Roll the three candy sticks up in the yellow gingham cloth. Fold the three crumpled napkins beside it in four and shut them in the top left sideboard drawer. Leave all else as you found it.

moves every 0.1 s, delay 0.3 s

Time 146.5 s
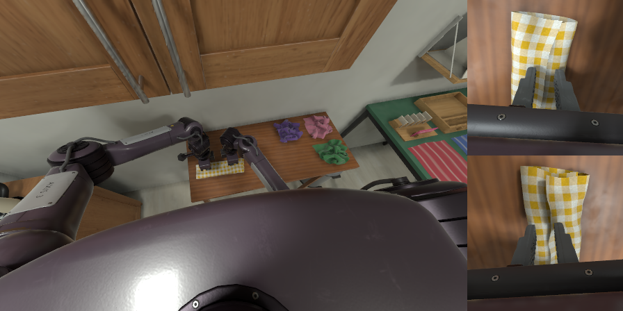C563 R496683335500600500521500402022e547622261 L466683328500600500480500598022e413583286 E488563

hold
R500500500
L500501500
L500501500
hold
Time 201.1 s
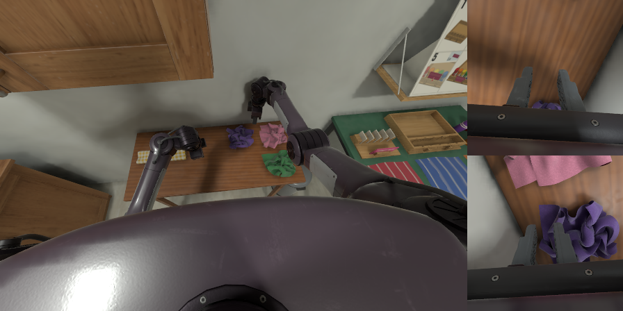C563 R527668387500600500487500401020e550594304 L459661340497594534473467590031e428621244 E494563

R500512498e498510503 L500512499e497512504
R500519498e499515503 L500520499e496518503
R500523498e499515504 L500524499e494519503
R500522498e499515504 L500523499e495519503
R500519498e499516503 L500519499e499519502
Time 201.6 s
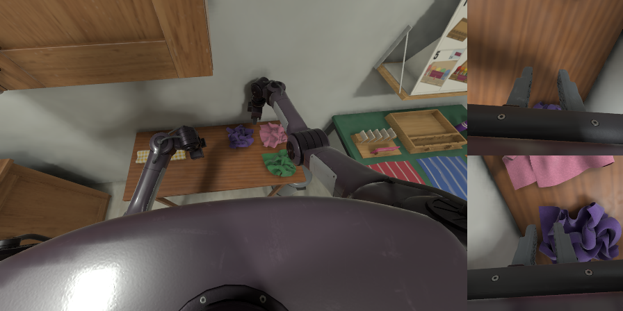C563 R527668387500600500487500401020e550594304 L459661340497594534473467590031e427620245 E494563

R501516498e499516502 L500517499e502520501
R501511498e499517501 L500512499e507521501
Re499509502 Le507513502
hold
hold
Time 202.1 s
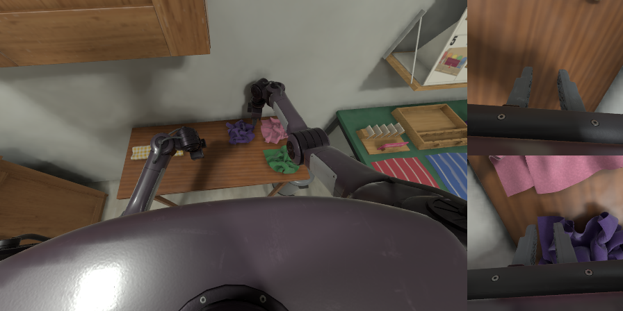C563 R527669387500600500487500401020e550595304 L459663340497594534473467590031e427621245 E494563

hold
L500500499
R499500498
R499503499
R499506499
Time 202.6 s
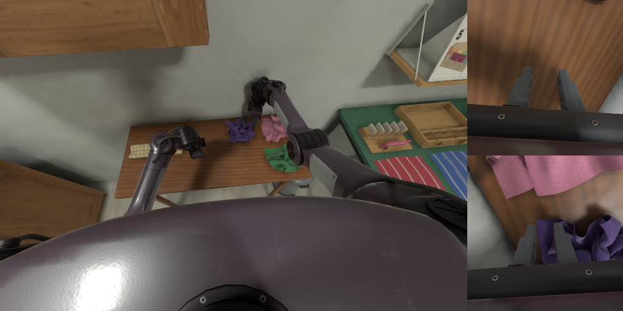C563 R527668387500600500487500401020e550594304 L459661340497594534473467590031e428621245 E494563

R499506499
R499505499
R500504500
R500504499
R500504498
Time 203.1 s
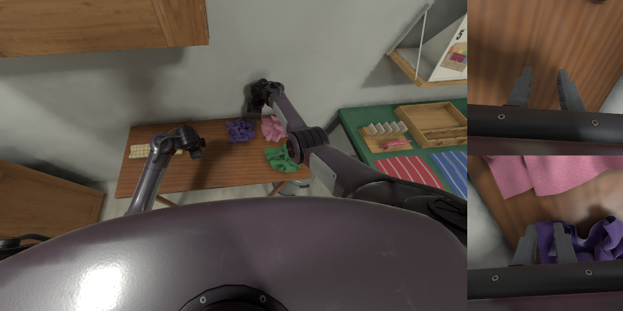C563 R527671388500600500487500401020e549592305 L459661340497594533473467590031e428621245 E494563

R500503497
R500501498
R500501498
R500501498
R501501497500500500497
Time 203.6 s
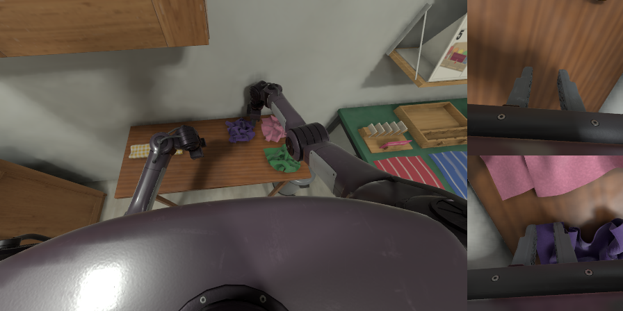C563 R526673388500600500487500401020e549591306 L459661340497594533473467590031e428621245 E494563

R501501497500500500509
R501501497500500500490
R500501497500500500509
hold
hold
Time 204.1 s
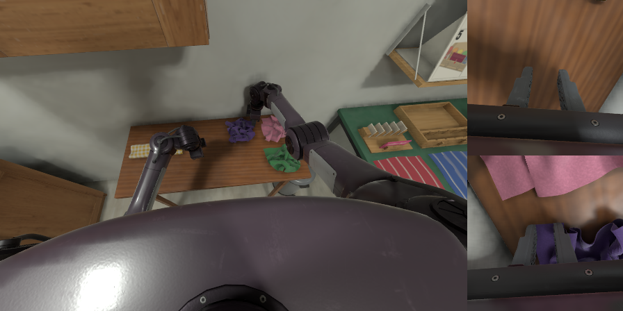C563 R526674388500600500487500401020e549590307 L459661341497594534473467590031e428621245 E494563

R501501497
hold
hold
hold
R501501497500500500495
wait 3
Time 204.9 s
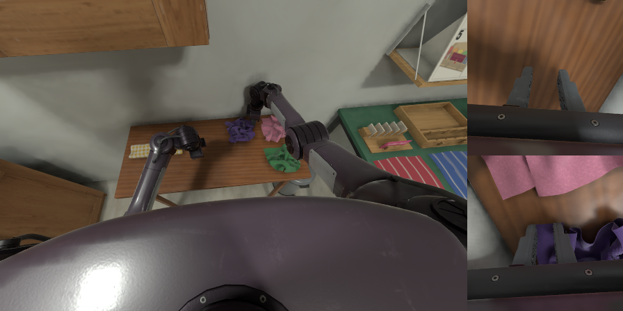C563 R526674389500600500487500401019e548590307 L459661340497594534473467590031e428621245 E494563

hold
hold
R501501497500500500496
R501501496
R501501496500500500497
R501501495
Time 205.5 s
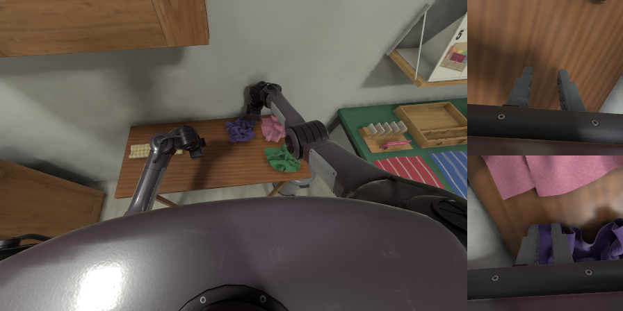C563 R526674389500600500487500401014e548589307 L459661341497594534473467590031e428621245 E494563

R500501495500500500497
R500501495
R501501495
R501501494
hold
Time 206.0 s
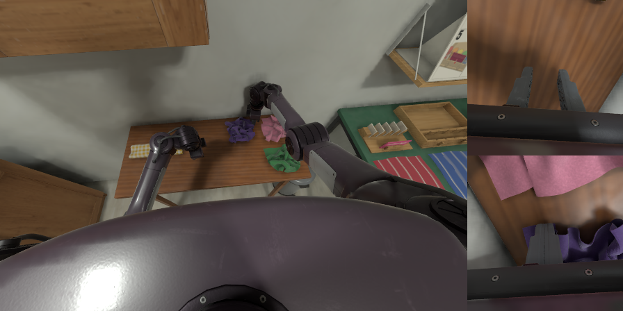C563 R526674388500600500487500401000e549591306 L459661341497594534473467590031e428621245 E494563

R500501495
hold
hold
hold
R501498497
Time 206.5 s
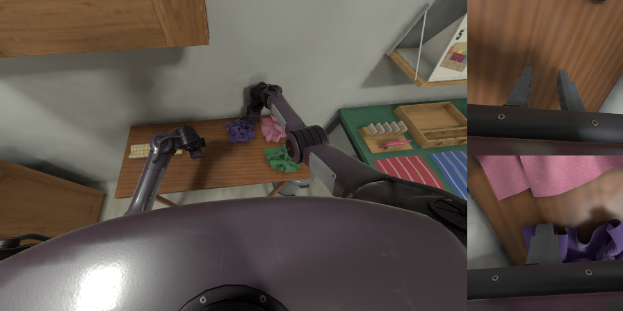C563 R526674387500600500487500401000e549592305 L459661340497594534473467590031e428621245 E494563

R501494497
R501492498
R500493499500500500510
R500495500
R500496500500500500519
R501496501
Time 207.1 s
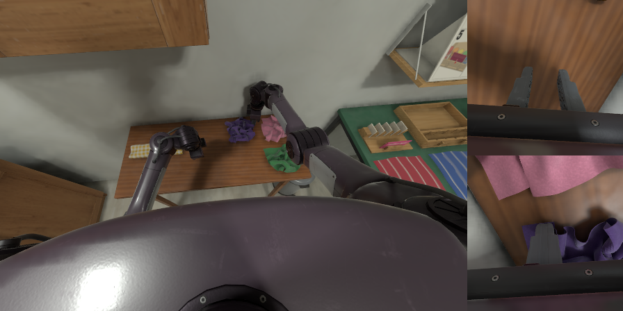C563 R526672387500600500487500401000e550593304 L459661340497594533473467590031e428621245 E494563

R501497502500500500522
R501497502
hold
hold
R500499498
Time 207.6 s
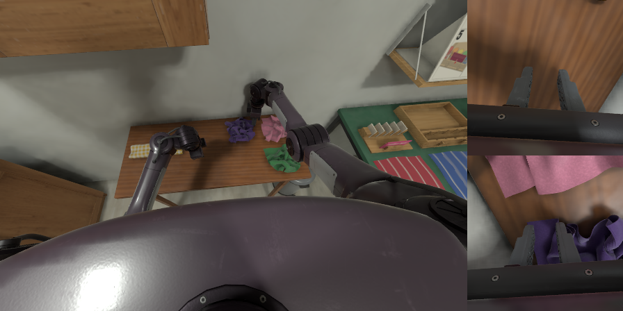C563 R526671388500600500487500401028e549591306 L459661340497594533473467590031e428621245 E494563

hold
hold
hold
R501490496500504500500
R501483494500508500497
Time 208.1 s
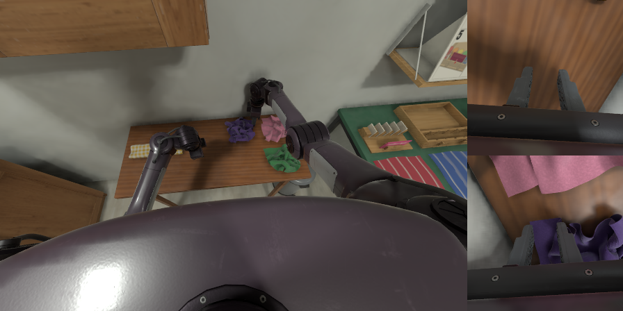C563 R526670389500600500487500401028e549590307 L459661340497594533473467590031e428621245 E494563

R502483494500510500500
R501488495500510500500
R500492497500513501500
R500496499501517501500
R500498499501518500500
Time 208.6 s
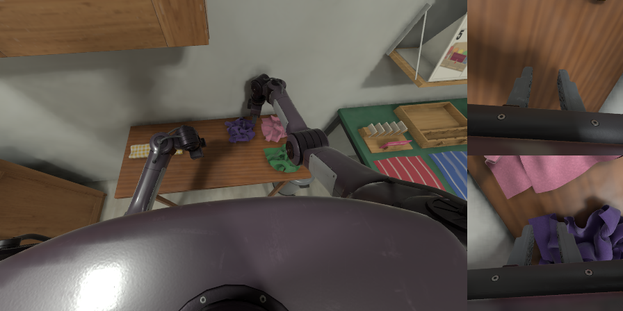C563 R527665388500600500475500403025e550594304 L459661340497594534473467590031e428621245 E494563

R500498498501518500500
R500497499501518501500
R500498499501518501500
R500498499501518501500
R500498499501518501500
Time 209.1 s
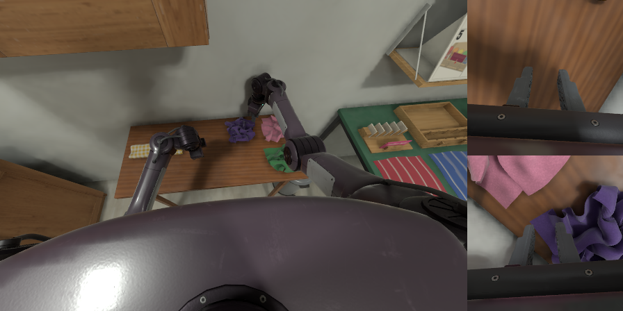C563 R527663388499600501446501416025e549597301 L459661340497594533473467590031e428621245 E494563

R501498498501518500500
R501498499501518500500
R500498499501518501500
R500499499501519501500
R500499499501518500500
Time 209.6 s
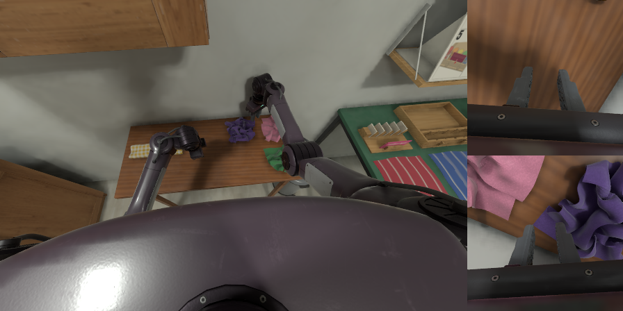C563 R527663388499600503420501440025e548600298 L459661340497594533473467590031e428621245 E494563

R500498499501518500500
R500498499501518501500
R500499499501518501500
R500499500501518501500
R501500500501518500500
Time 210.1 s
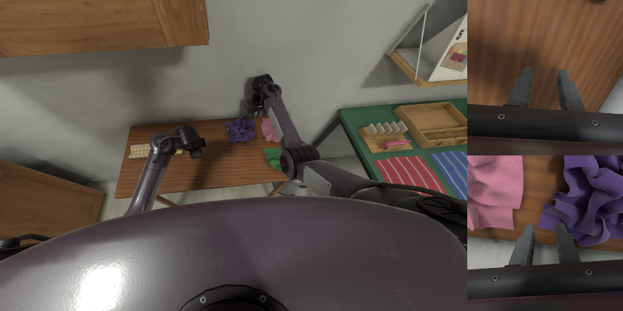C563 R527662388499600506403500475025e546602296 L459661340497594533473467590031e428621245 E494563

R501504502501514500500
R500508504501510500500
R499511505501509500500
R500513505501508500500
R500511503501505500500
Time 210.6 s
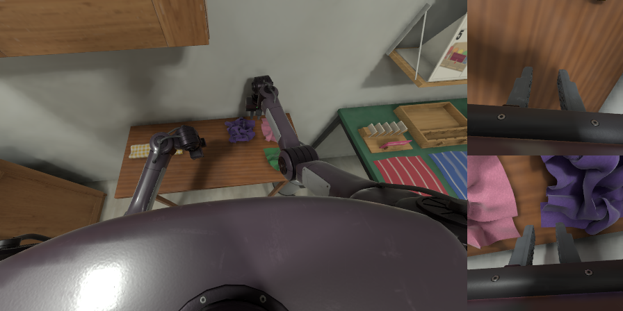C563 R527664390500600507400500504025e545601297 L459661340497594534473467590031e428621245 E494563

R500508500
R500507498
R500506498
R500505498
R500505499
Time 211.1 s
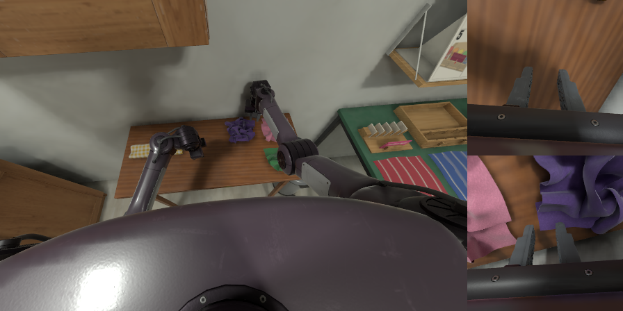C563 R527671391501600508401500512025e544599299 L459661340497594534473467590031e428621245 E494563

R500504499
R500502498
R500502498
R501502498
hold
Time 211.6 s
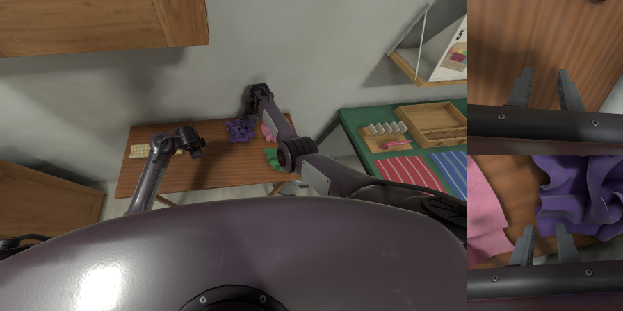C563 R527673392501600508401500512025e544598300 L459661340497594533473467590031e428621245 E494563

hold
hold
R501502498500500500495
hold
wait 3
R501502497
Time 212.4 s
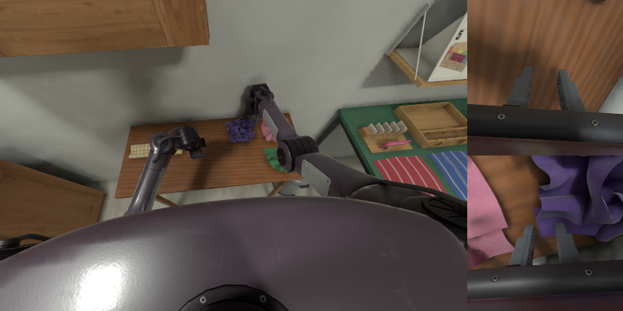C563 R527674392500600509401499512025e544597301 L459661341497594534473467590031e428621245 E494563

hold
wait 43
R501502497500500499495
hold
R500502497
R499502498
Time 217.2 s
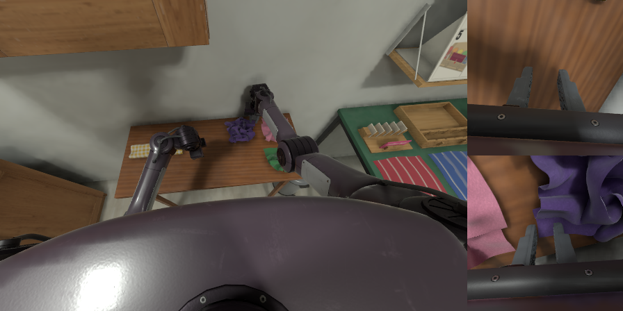C563 R527674392501600509401500512020e544597300 L459661341497594534473467590031e428621245 E494563

R498502498
R498502497500500500495
R498502497
R499502497499500500497
R498502498
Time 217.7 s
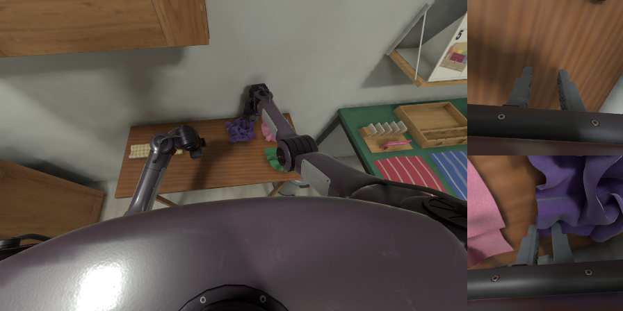C563 R526674392501600509401500512011e543597301 L459661341497594534473467590031e428621245 E494563

R497502498500500500497
hold
R499502497500500500497
hold
hold
